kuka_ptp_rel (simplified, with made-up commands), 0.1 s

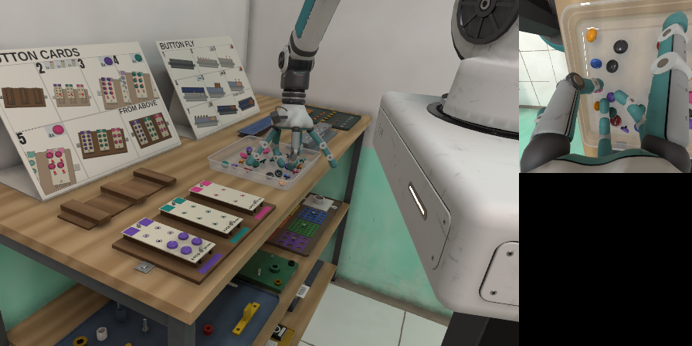R joints 67 57 86 3 51 6, 280 -487 24, -6 23 -97, 25 -94 -24, 25, tips 0 -19 145, 105 -34 136, 14 17 146, -14 16 146, -105 -34 136. Torso joints 780. Base. Camera 264 410 393, 9 -91 -41, -99 -13 8

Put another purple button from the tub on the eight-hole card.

PTP_REL {A1 0.00, A2 -0.31, A3 0.13, A4 -0.01, A5 0.19, A6 0.01}
GRIP(22.7)
SET_index({index_x 1.7, index_y -0.9, index_z -1.7})
